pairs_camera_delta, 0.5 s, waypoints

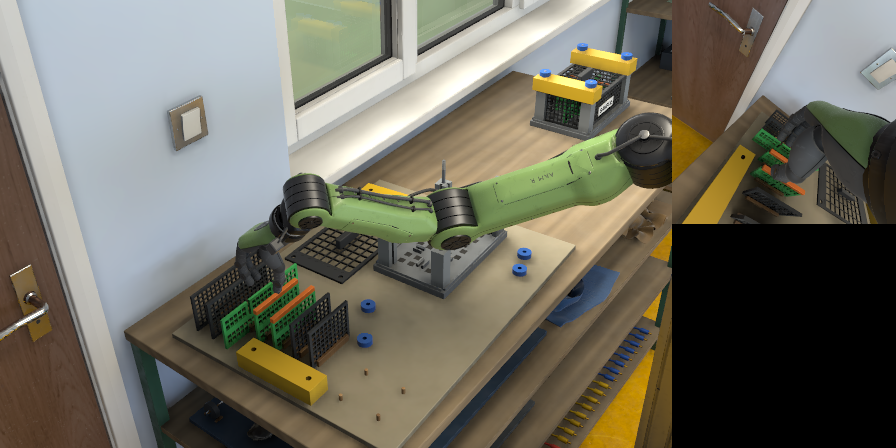R -124 100 1397, 7 81 58, -80 -30 52, 38, tips 14 20 124, 24 73 125, 6 74 126, -10 40 66. Base. Camera 1037, -6 -83 -55

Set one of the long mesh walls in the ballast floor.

position x=-70 y=-79 z=+66 rotation rx=-3.7 ry=-0.7 rz=+5.1 grip=-15 thumb thumb_x=+1 thumb_y=+6 thumb_z=+0 index index_x=-1 index_y=-9 index_z=+0 middle middle_x=+0 middle_y=-8 middle_z=-1 ring ring_x=+0 ring_y=+0 ring_z=+0
